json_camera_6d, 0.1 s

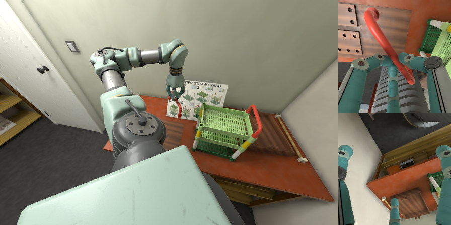R 430 304 230, 0 70 71, -38 -66 65, 142, tips 0 -82 147, 71 41 147, -71 41 147. L 30 -78 628, 0 70 72, 94 -25 25, 8, tips 0 16 145, 7 -8 143, -6 -7 142. Base. Head 67 46. Camera 699, 0 -70 -72
{"right": {"position": [0.430, 0.304, 0.230], "rotation": [-0.924, 0.274, -0.268, -0.383, -0.659, 0.647], "gripper": 0.142, "thumb": [0.000, -0.082, 0.147], "index": [0.071, 0.041, 0.147], "middle": [-0.071, 0.041, 0.147]}, "left": {"position": [0.030, -0.078, 0.628], "rotation": [-0.349, -0.671, 0.654, 0.937, -0.249, 0.245], "gripper": 0.008, "thumb": [0.000, 0.016, 0.145], "index": [0.007, -0.008, 0.143], "middle": [-0.006, -0.007, 0.142]}, "base": [0.000, 0.000, 0.000], "head": [1.178, 0.794]}

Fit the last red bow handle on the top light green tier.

{"right": {"position": [0.429, 0.304, 0.230], "rotation": [-0.924, 0.273, -0.269, -0.383, -0.660, 0.646], "gripper": 0.142, "thumb": [0.000, -0.082, 0.147], "index": [0.071, 0.041, 0.147], "middle": [-0.071, 0.041, 0.147]}, "left": {"position": [0.091, -0.084, 0.578], "rotation": [-0.121, -0.711, 0.693, 0.993, -0.085, 0.086], "gripper": 0.025, "thumb": [0.000, -0.013, 0.125], "index": [-0.021, 0.012, 0.116], "middle": [0.021, 0.012, 0.116]}, "base": [0.000, 0.000, 0.000], "head": [1.175, 0.795]}
